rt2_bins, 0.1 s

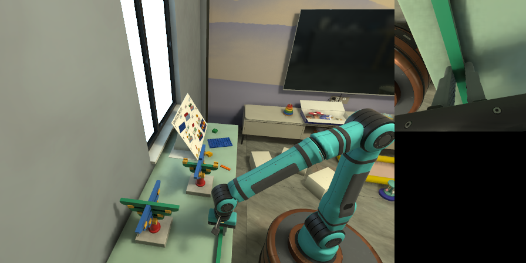R 536 234 761, 0 0 -100, 99 11 0, 15. Camera 467 758 1639, 25 -79 -56, -95 -30 -2

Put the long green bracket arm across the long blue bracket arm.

0 128 128 129 128 128 128 236
